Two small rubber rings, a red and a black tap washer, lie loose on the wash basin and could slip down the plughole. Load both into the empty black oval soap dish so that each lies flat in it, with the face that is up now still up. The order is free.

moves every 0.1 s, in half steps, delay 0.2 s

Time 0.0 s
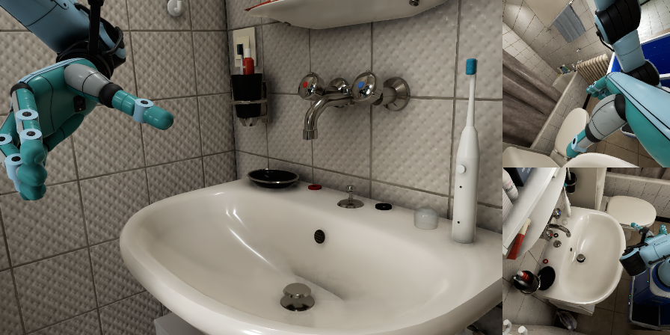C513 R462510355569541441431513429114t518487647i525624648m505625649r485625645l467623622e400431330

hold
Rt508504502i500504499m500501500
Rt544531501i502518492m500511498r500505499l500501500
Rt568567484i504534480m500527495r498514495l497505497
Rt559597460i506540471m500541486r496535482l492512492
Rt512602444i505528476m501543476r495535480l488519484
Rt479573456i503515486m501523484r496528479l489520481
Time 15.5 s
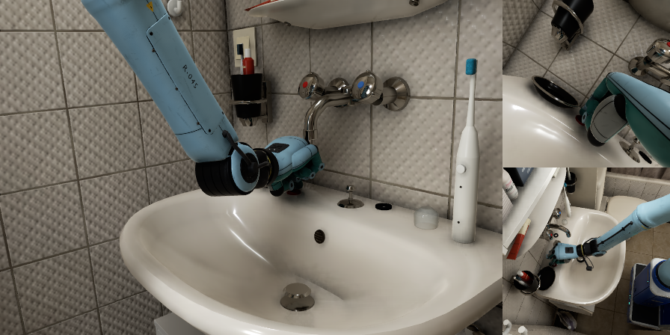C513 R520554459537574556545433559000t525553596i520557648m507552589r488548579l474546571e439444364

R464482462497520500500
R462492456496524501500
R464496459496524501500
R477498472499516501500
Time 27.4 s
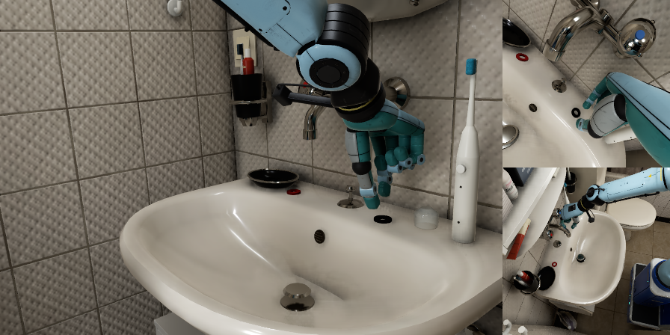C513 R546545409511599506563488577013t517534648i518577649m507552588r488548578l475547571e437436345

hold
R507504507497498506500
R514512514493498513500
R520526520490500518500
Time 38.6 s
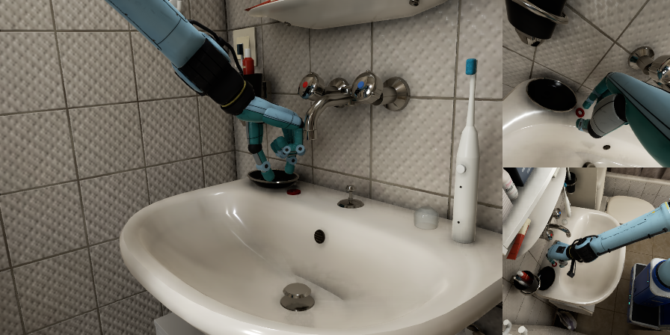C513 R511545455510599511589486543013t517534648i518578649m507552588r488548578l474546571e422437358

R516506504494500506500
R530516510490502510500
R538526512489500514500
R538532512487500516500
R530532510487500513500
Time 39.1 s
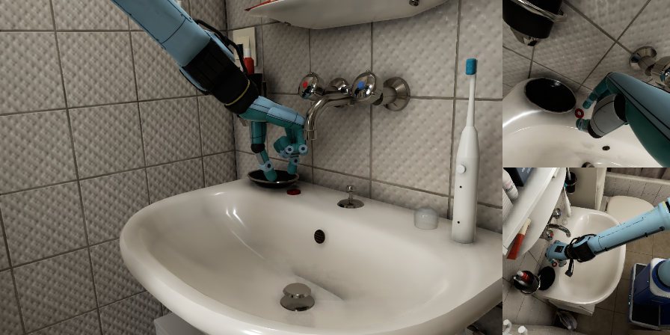C513 R513547456507599507590490543013t517534648i518578649m507552588r488548578l474546571e426438362

R518532507490500510500
R509528506493500507500
R506522503496500504500
hold
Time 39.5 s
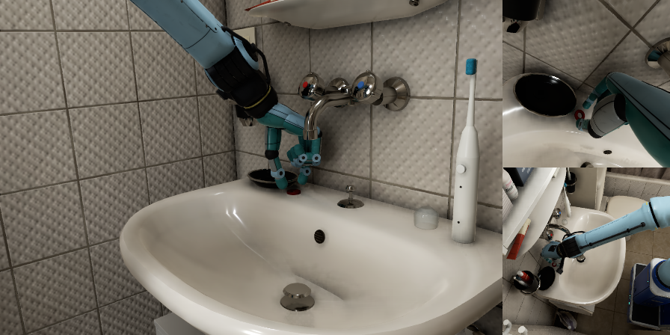C513 R518552457500600501590500544013t517534648i518578649m507552588r488548578l474546571e432441368

hold
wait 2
R499500499t500503500i499499500
Rt500506500i500496500
Ri500495500
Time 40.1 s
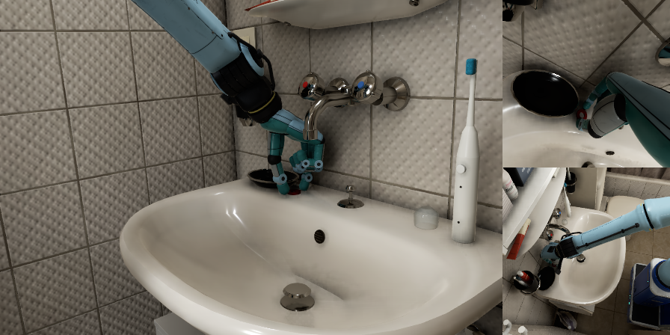C513 R518554457499600500590501544013t517534648i518577649m507552588r488548578l474546571e433441369

R500500500t500505500i500495500
Rt500505500i500495500
Rt500505500i500500499
Rt500506499i500500499
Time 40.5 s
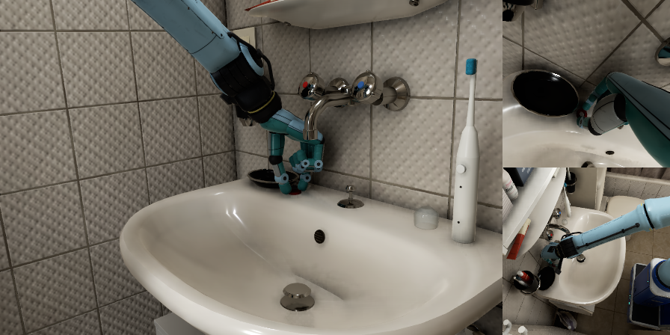C513 R518554457499600500590501544005t518539648i518574650m507552588r488548578l474546571e433441369

Rt500507499
Ri500501500
Rt501505500
Rt501505500
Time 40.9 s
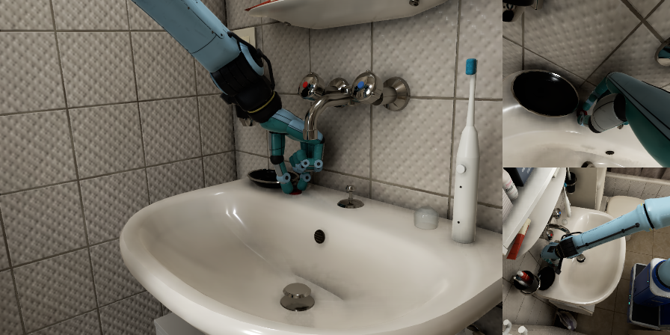C513 R518554457498600500590502544001t517544648i518574649m507552588r488548578l474546571e433441369

Rt501501500
Rt501505498i501496499m500500499r500500499l501501499
Rt501508497i501493498m500500496r500500496l501501497
hold
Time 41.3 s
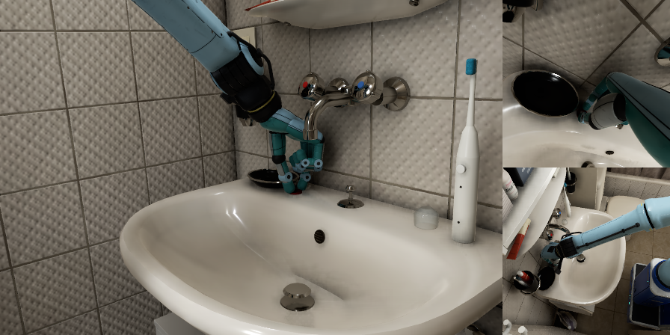C513 R518554457498600500590502544000t518547648i519573649m507552588r488548578l475546571e433441369

R500494500i500495499m500500496r500500496l501500497
R499486499503500497500m500500496r500500497l500500497
R494472492511500489500m500500496r500500497
R489462486520500480500t501505499i501495499m500500496r500500497l500501497
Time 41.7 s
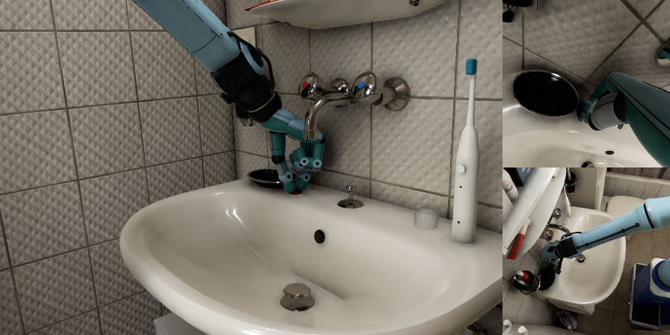C513 R518553457499600500590501544000t518549648i518572649m508552583r489548574l475547567e432441368

R486470486518500484500t500503499i500497499m500500497r500501498
R490482493m500500499r499502499
hold
R500498500501500499500m500500501l500500501
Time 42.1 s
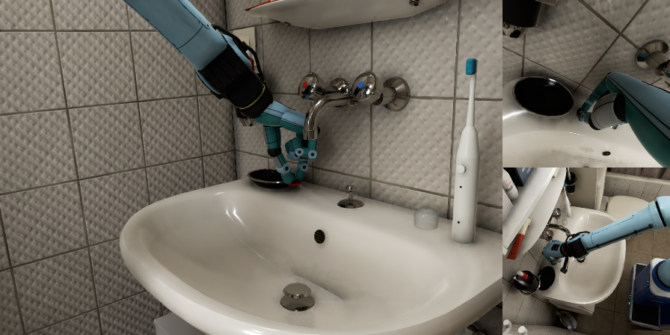C513 R517548456507599509590490543000t518548648i519572649m508553579r489549571l475548564e427439362

hold
R500500500
Rr500500501
hold
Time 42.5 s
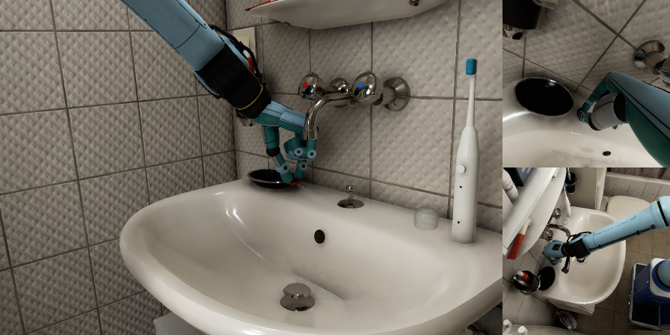C513 R517548456508599510590489543000t518548648i518572649m508553580r488550571l474548565e427438362

R494496503503498497500
R483490509504498493500
R473482524507496487500
R464478546507492484500
R465484561504488484500
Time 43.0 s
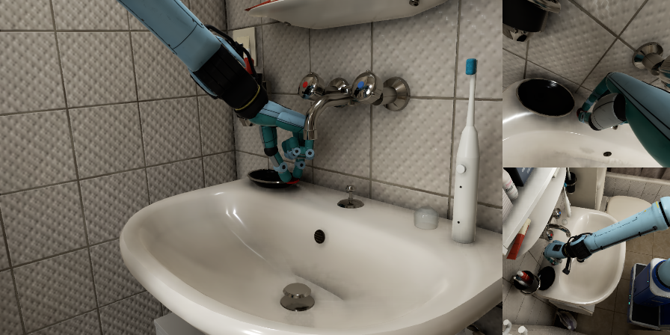C513 R515547457511599512589485544000t518548648i518572649m508553580r488550572l474548565e425438361

R471494570501488490500
R482504564499490496500
R492510551496492501500
R496512535494494503500
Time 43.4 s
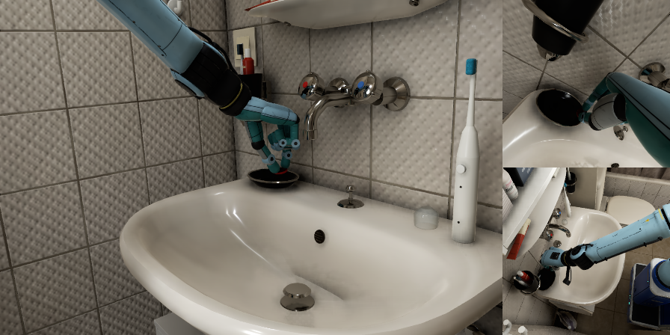C513 R510545468517598513585479549000t518548648i518572649m508553580r488550572l474548565e424440365

hold
R500502508
hold
hold
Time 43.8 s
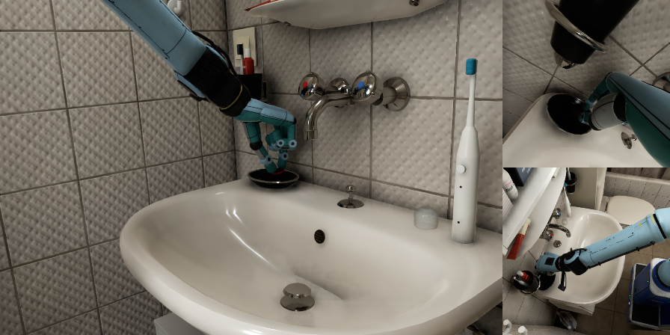C513 R510547472515598511583481552000t518548648i518572649m508553580r488550572l474548565e426441368

hold
R503508503497500503500
R506516503494500506500
R507524504494500506500
R506524503496500504500
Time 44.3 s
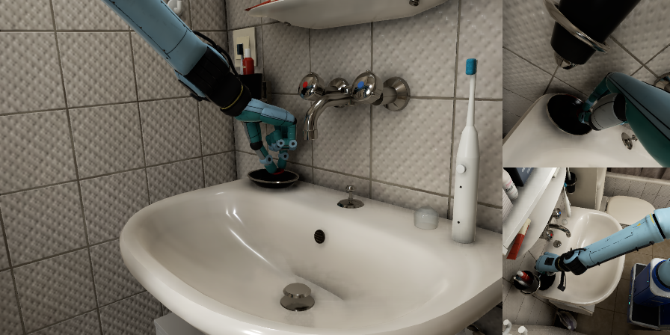C513 R510548473514599510584483552000t518548648i518572649m508553580r488550572l474548565e426441369

R503522503497500503500
R501516501
R500510500
Rm500500501
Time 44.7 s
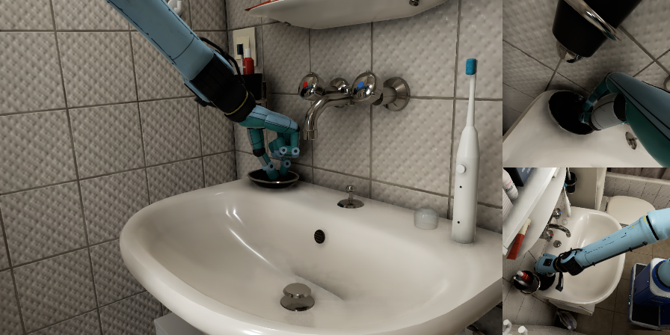C513 R511551473512599508584486552000t518548648i518572649m508553580r488550572l474548565e428443372

R500502500t500499500i500499500m500500502r500499502l501499502
Rt500493500i500501500m500498504r500500502l500500502
Rt500489500i500503500m500499506r500501504l500500503
Rt500490500m499500506r500500502l500500503
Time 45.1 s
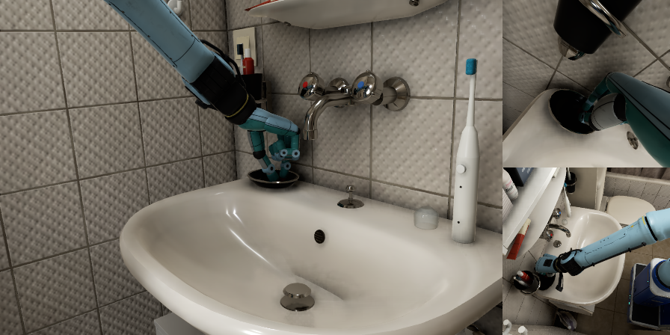C513 R511552473512599508584486552000t518547648i519572649m508552582r488549573l474547566e428443372

Rm500500503r500500502
Rm500501502r500499502
Rl501500501
hold
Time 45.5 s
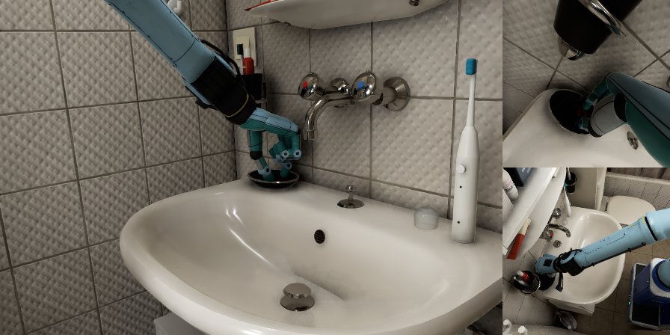C513 R511552473512599508584486552009t518537648i519575649m508552588r488549577l475547570e428443372

Rr500499501l501499501
Rr500499501
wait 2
R499490499
R499478499
R493466493501500499500
R489458486504500496500t500496500i499503500
R474458466513498493500t500495500i499504500
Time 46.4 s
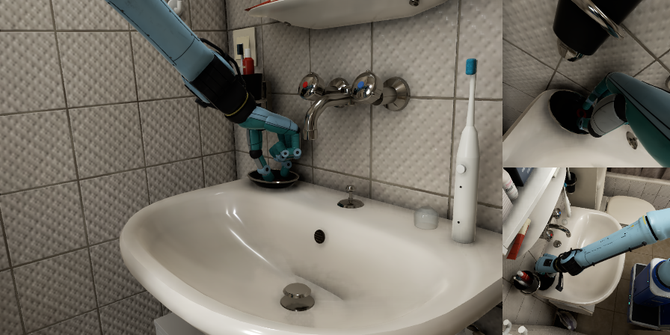C513 R510550473512599508584486552009t518537648i519575649m508552589r488548578l475546571e428442371

R460462447518498490500t500497500i499502500e451472424
R444466425523496489500t500496500i500504500e439468406
R434468416524496490500t500498500i500502500e430470394
R433466414518496493500t500495500i500505500e430478394
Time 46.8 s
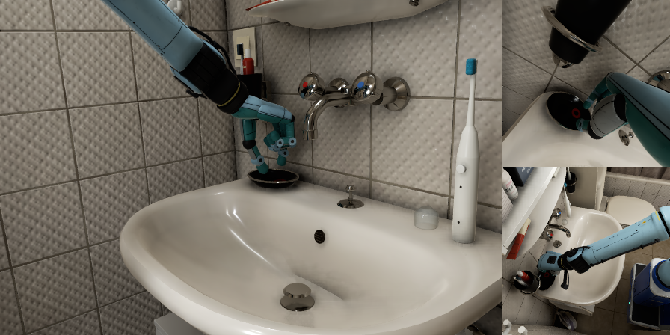C513 R506543467516598515583478551014t517533648i518578649m508552589r488548578l475546571e420438360

R439466423514498494500t501498500i500502500e433484403
R450468437508498497500t501495500i500505500
R461474451t500493500i500507500
R477484469t500491500i500509500
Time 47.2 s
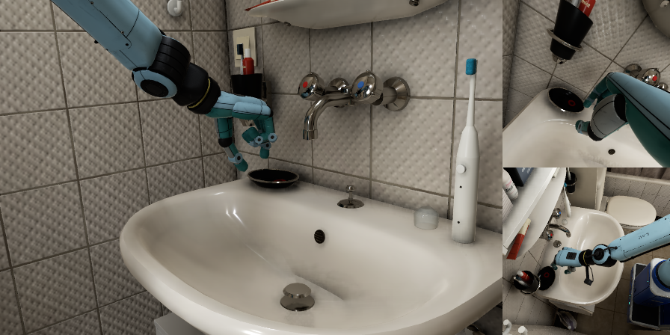C513 R496538454521594526581469550020t518529648i518582649m508552589r488548578l475546571e409435343

R489492483
R497498494
hold
hold
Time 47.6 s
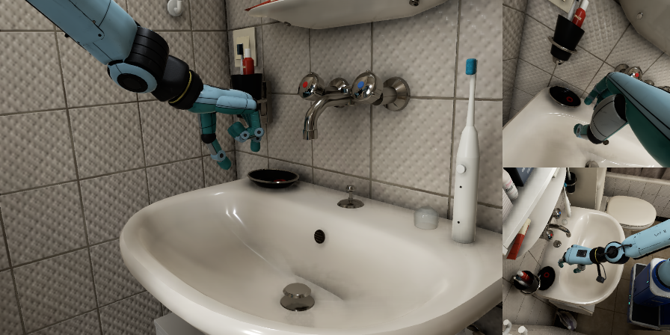C513 R492535449521594527580468550033t518520648i518591649m508552589r488548578l475546571e406434338

hold
hold
hold
hold
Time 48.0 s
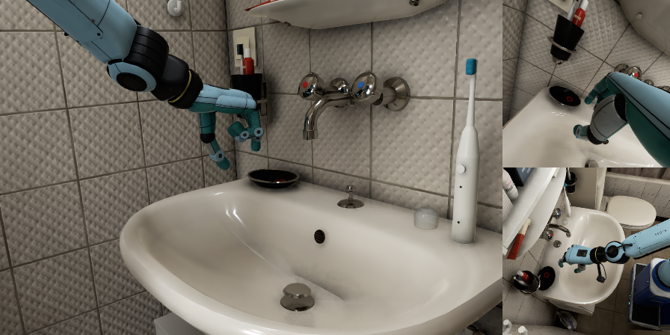C513 R492535449521594527580468550034t518520648i518591649m508552589r488548578l475546571e406434339

hold
hold
hold
hold
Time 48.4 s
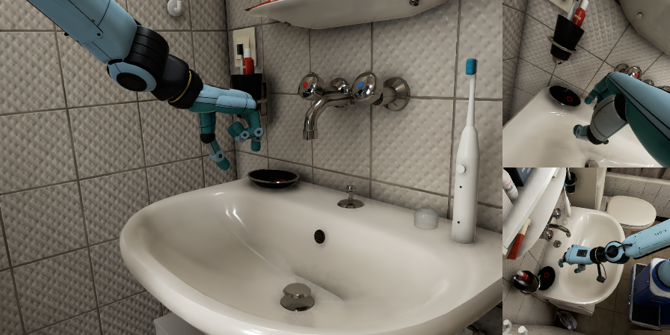C513 R492535449520594527580468550034t518520648i518591649m508552589r488548578l475546571e406434339

hold
hold
hold
hold
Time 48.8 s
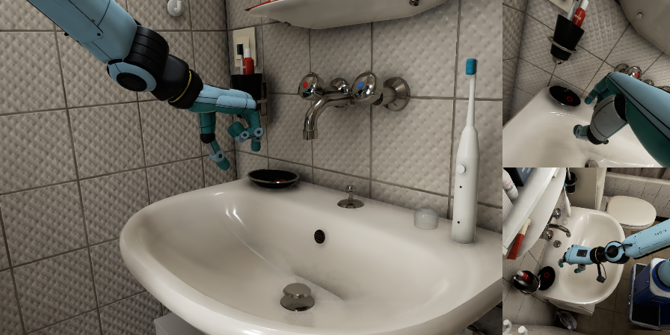C513 R492535449520594527580468550034t518520648i518591649m508552589r488548578l475546571e406434339

done
